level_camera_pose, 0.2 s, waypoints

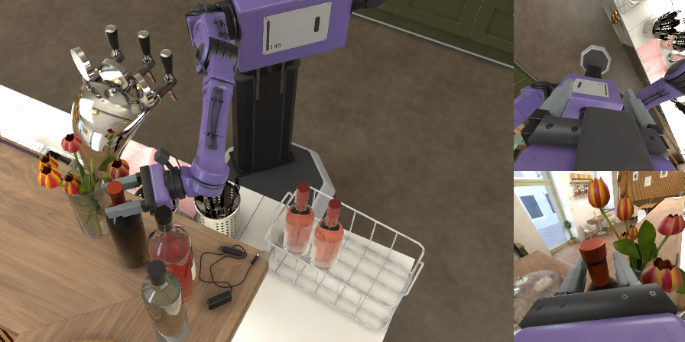R -290 1229 744, -97 12 -22, -22 0 97, 50. L 160 1096 1242, 0 100 0, -95 0 -32, 94. Camera 1486, 1 83 55, 100 -1 0
R427807436403512478478500597050 L540774561500600500405500468094

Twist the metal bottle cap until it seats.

R426808435403512478478500597050 L540774560
